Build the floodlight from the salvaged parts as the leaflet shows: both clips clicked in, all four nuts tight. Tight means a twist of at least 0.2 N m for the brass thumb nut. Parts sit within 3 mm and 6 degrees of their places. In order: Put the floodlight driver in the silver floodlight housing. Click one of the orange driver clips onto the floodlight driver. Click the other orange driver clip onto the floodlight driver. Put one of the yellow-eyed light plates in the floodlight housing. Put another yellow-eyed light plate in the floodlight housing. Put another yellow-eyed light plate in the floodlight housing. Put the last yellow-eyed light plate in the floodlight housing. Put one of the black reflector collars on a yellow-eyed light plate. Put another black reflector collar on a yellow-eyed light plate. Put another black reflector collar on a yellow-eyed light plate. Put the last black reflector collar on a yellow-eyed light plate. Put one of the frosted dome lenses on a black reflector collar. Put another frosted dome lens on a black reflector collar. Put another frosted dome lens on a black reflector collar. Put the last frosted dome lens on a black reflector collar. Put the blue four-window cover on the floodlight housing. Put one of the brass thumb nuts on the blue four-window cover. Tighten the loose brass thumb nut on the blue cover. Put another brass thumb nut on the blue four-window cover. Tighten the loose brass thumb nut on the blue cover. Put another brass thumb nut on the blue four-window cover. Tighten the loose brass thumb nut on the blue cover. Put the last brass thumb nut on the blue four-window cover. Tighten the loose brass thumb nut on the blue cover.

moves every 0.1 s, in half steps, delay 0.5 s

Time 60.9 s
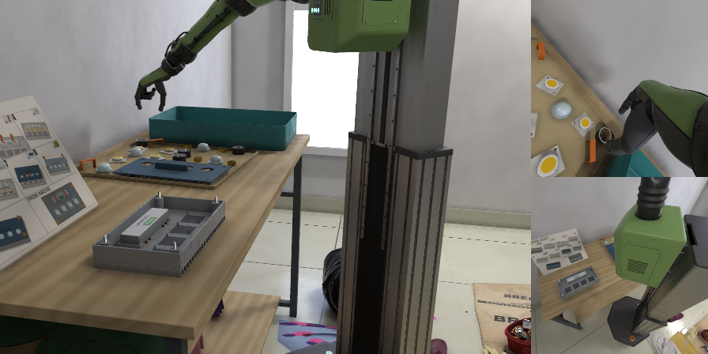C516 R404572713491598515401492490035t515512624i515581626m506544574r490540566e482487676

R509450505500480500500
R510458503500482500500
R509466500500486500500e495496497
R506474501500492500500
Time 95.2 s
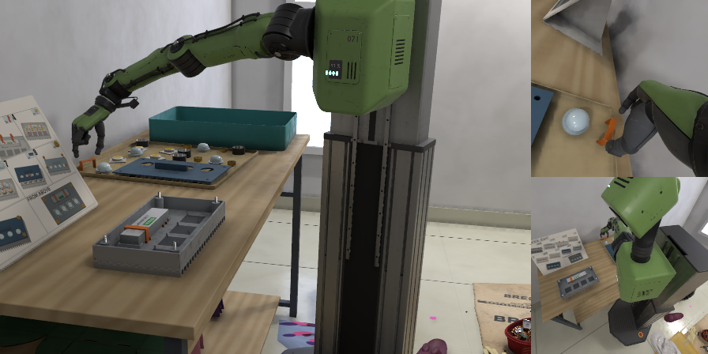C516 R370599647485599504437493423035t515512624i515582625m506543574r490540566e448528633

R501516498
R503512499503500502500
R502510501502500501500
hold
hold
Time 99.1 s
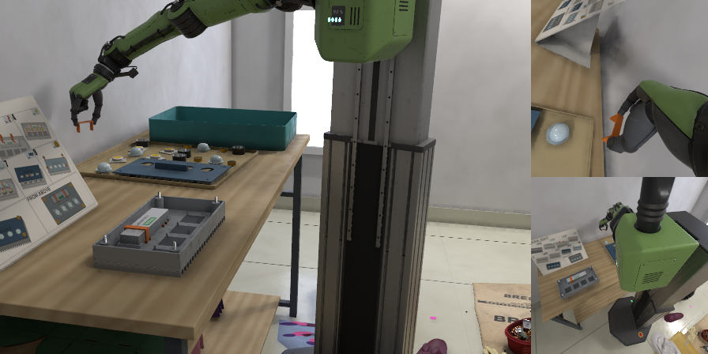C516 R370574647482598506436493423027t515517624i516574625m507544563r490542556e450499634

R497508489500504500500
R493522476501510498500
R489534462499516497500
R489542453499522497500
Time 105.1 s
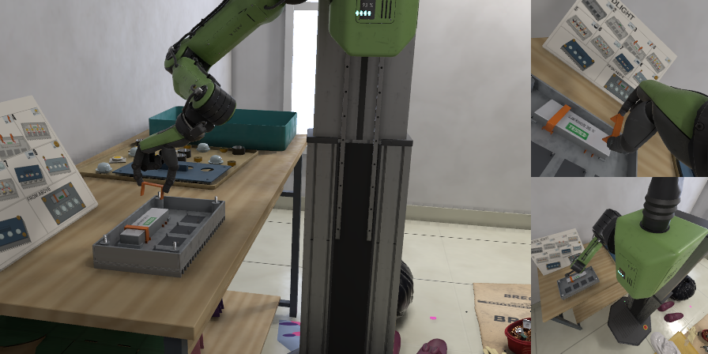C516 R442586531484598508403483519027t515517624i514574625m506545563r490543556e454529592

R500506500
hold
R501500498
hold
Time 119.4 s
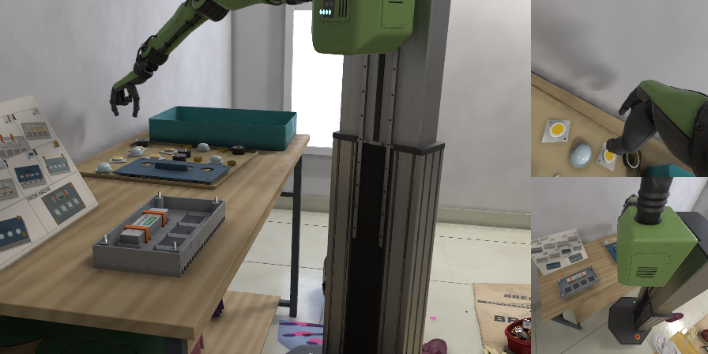C516 R389575697500600498403501526032t515514624i515579625m506544574r490540566e463491656

R510478515
R506486506500500500500
hold
R501500498
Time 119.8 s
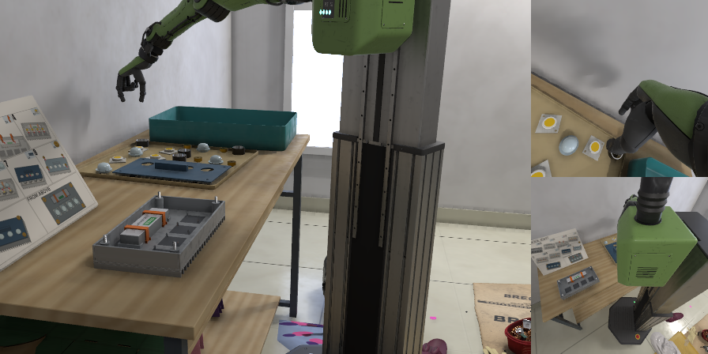C516 R392565704504600495403505523032t515514624i515579625m506544574r490540566e463492656

hold
Re498506499
R500506500e498512499
R500518500e500520500
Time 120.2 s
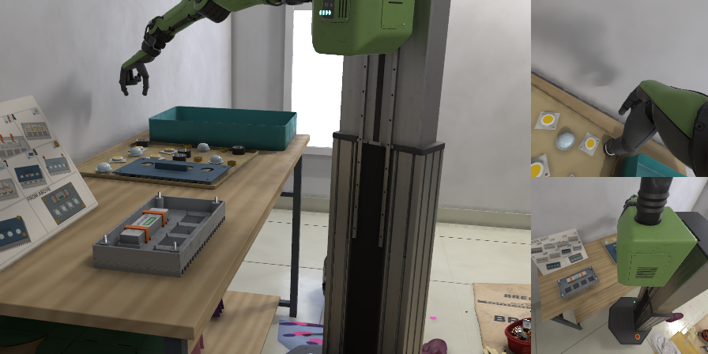C516 R394562706504600495403505522032t515514624i515579625m506544574r490540566e464491656

R500530500e500532500
R500542500e500540500
R500552500e502544501
R500554500e502546501
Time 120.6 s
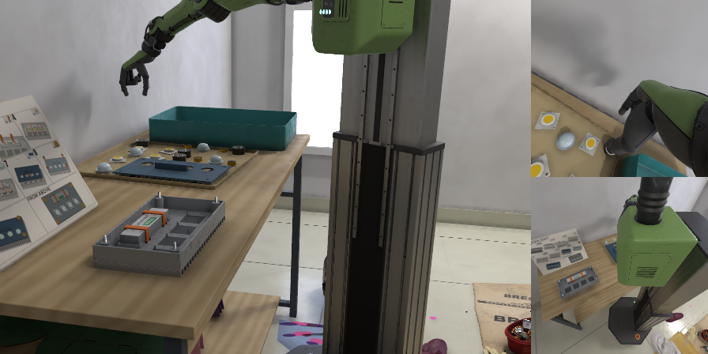C516 R394563706504600495403506522032t515514624i515579625m506544574r490540566e464493656

R500548500e500546500
R500544500e500544500
R500546500e500544500
R500546500e500544500
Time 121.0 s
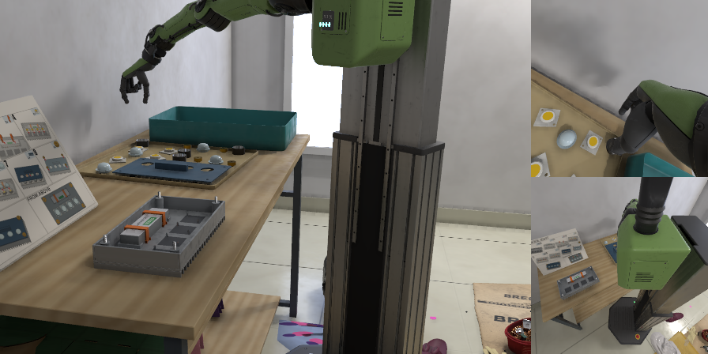C516 R394572706504600495403505523032t515514624i515579625m506544574r490540566e464501656

R500544500e500544500
R499542502e500544500
R500544500e500544500
R498544499e500544500
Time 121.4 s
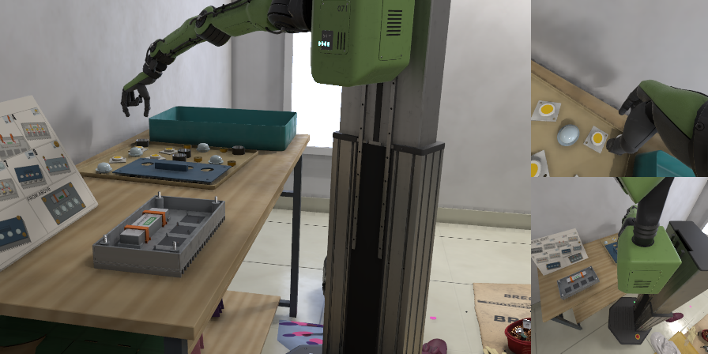C516 R394583706504600495403505523032t515514624i515579625m506544574r490540566e464511656

R500544500e500544500
R500534500e498542499
R500522500e498530499
R500508500e498514499
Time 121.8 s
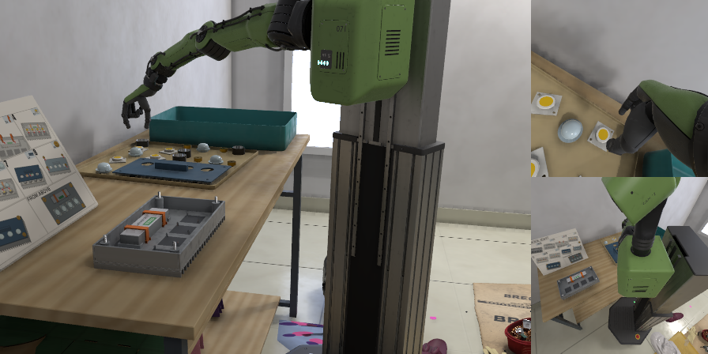C516 R394592706504600495403505523032t515514624i515579625m506544574r490540566e464521656

hold
hold
hold
hold
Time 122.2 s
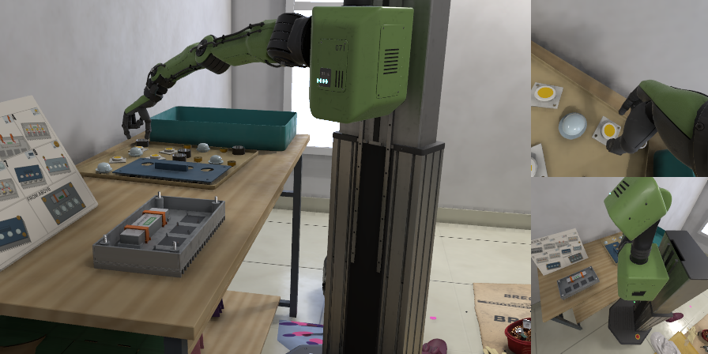C516 R394600706504600495403506522032t515514624i515579625m506544574r490540566e464529656

R501516498502502501500
R501528498503502502500
R503530499505502503500
R500526500504502505500
R501522498
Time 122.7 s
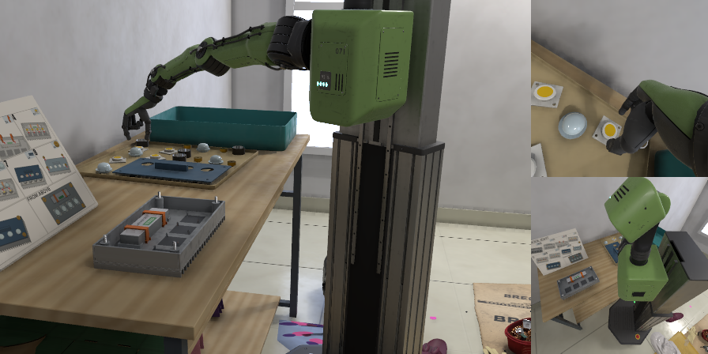C516 R394600707504600495403506522032t515514624i515579625m506544574r490540566e464530656

R501516498503500502500
R500512500503500502500
R500508500
hold
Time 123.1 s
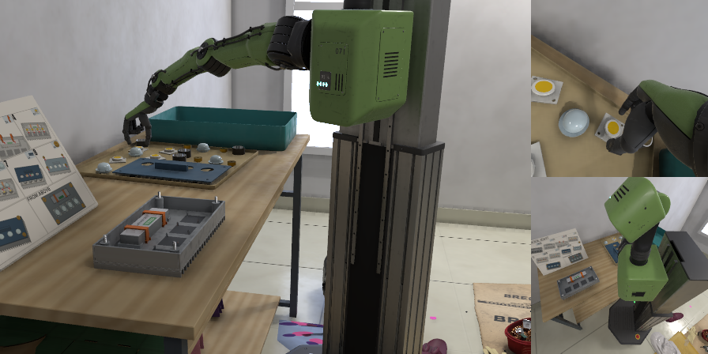C516 R394605706503600497403503524032t515514624i515579625m506544574r490540566e465531657

R501502498
hold
Ri501500500
R500502500t501503500i501495500
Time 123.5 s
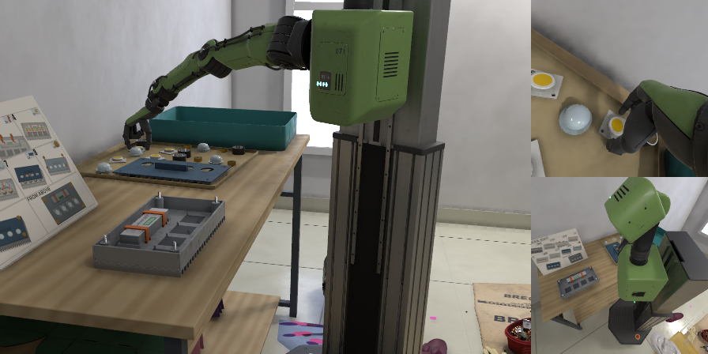C516 R394609706501600499403501525032t515514624i515579625m506544574r490540566e466531657

Rt500504500
Rt500504500
Rt500504500i500495500
Rt500499500i500495500
Rt500499500i500494500
Rt500504499i500496499
Rt501508499i501492499m500500498r500500498
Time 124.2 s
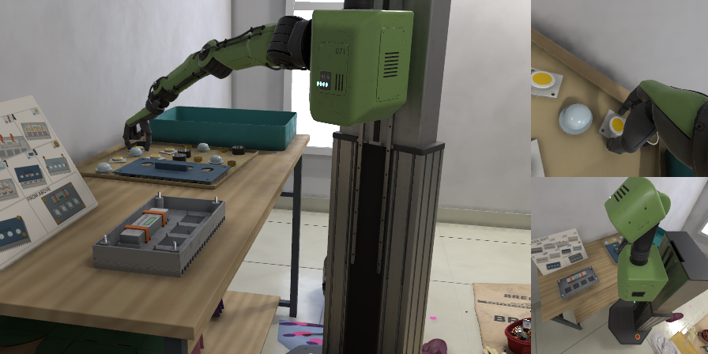C516 R394609706500600499403500525029t515517624i515578626m506544574r490540566e466531657

R503502502m500500497r500500497
R502500501t501507499i501493499m500500497
R500500500t500507499i501492499m500500497r500500497
R500498500t500507499i501493499m500500497r500500497
R500496500t500508499i501492499m500500497
R498492499t500509498i500491498m500500497r500500497
R499488497498498499500i501491498m500500497
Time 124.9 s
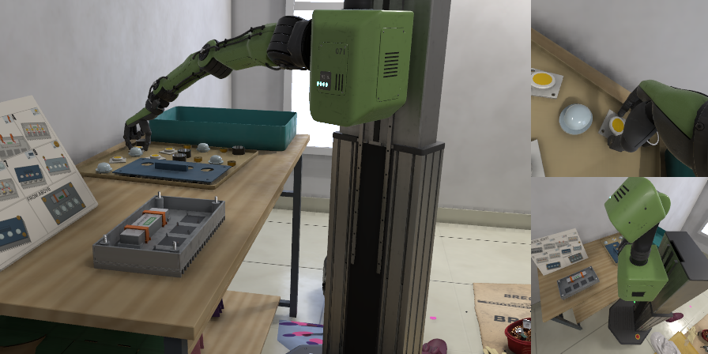C516 R394608707500600500403500524021t515522624i515573625m506544572r490541564e466531657

R499476497496498495500m500500497r500501497
R498464499494498494500m500500497
R497452494494494494500m500501498
R493448484494488494500m500501498r500501499
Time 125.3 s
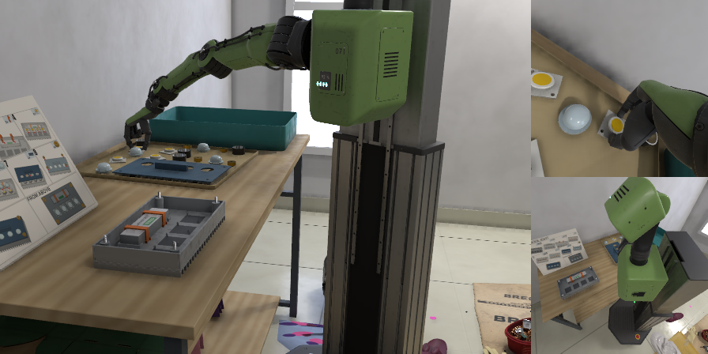C516 R394608707501600499403501524019t515523624i516571625m506544568r490541560e465531657

R481452464494478494500
R470460442496468495500
R465474431495464497500
R469486428497464498500
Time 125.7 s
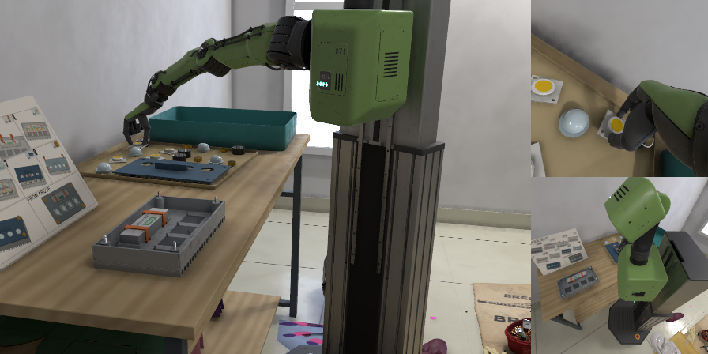C516 R393602706504600496403505523019t515523624i516571625m506544564r490541557e463529656

R474494426496464500500
R478496424494462499500
R484498422494462499500
R485500421494462499500
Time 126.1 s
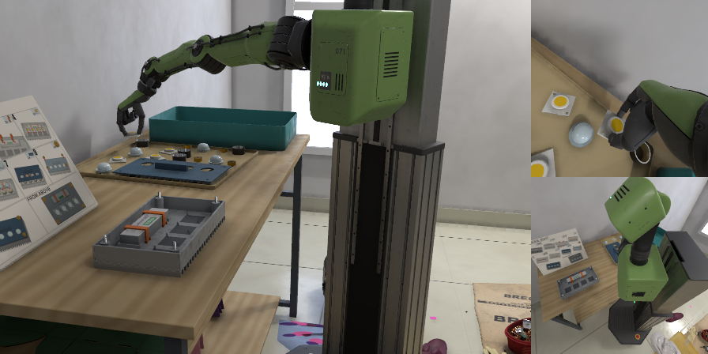C516 R389593697509599493400509504019t515523624i516571625m506545563r490542556e459527653

R488500423494464499500
R491500422493464501500
R493500421493464501500
R493498421495464502500
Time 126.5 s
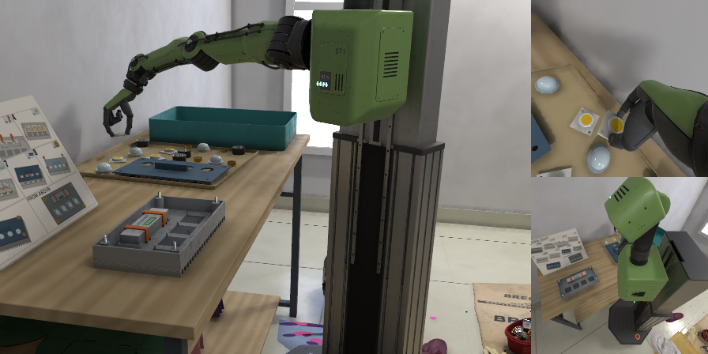C516 R383592681512599493403510476019t515523624i516571625m506545563r490542556e455524649

R496498420494464499500
R502496419494464499500
R503494420493464501500
R505494421493464501500
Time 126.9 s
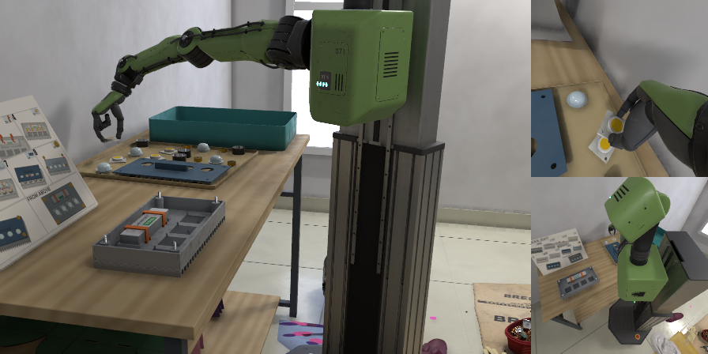C516 R381592664514599492414508450019t515523624i516571625m506545563r490542556e452522646

R507492422493464501500
R511490419493464501500
R512490420493464501500
R514488421493464501500
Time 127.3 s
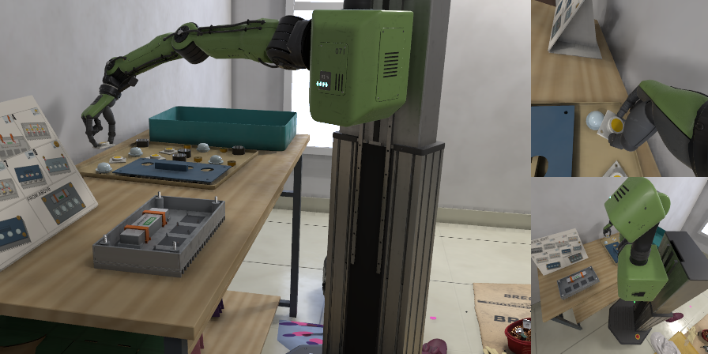C516 R381591647516598492431506428019t515523624i516571625m506545563r490542556e449518643

R516486422493466501500
R518484423493466501500
R522482423493466501500
R525482422493466501500
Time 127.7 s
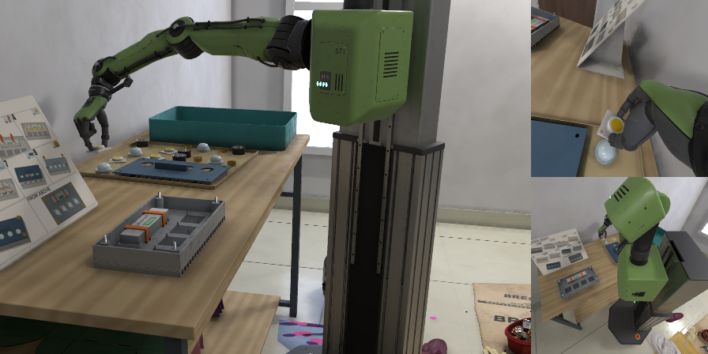C516 R382590630518598492452502412019t515523624i516571625m506545563r490542556e445514638

R528482424493466501500
R529480427492466502500
R533478429490466501500
R535476428491466500500
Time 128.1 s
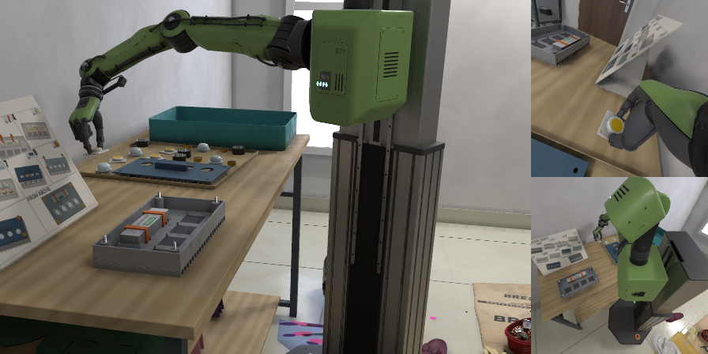C516 R386587613519598492477497403019t515523624i516571625m506545563r490542556e443510633

R535476428493466501500
R535476428494468503500
R536476426495468504500
R538476427497468505500
